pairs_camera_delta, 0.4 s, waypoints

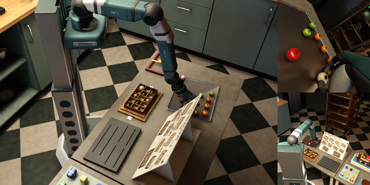R 278 93 1605, -3 83 56, 100 7 -5, 11, tips 17 28 106, 17 65 108, 6 44 67. Base. Camera 1231, 2 -70 -71

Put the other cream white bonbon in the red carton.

position x=-43 y=-35 z=-38 rotation rx=-0.2 ry=+1.1 rz=+1.3 grip=-3 thumb thumb_x=+0 thumb_y=+1 thumb_z=-1 index index_x=+1 index_y=-3 index_z=-1 middle middle_x=+0 middle_y=+0 middle_z=+0 | base forward=+0 left=+0 turn_left=+0.0
